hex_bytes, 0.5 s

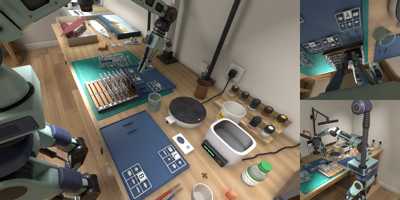R -17 419 693, -38 89 -24, 52 0 -85, 14. Base. Camera 1338, 4 68 73, 100 -6 0

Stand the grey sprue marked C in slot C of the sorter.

846772889800800800E607F97FD800
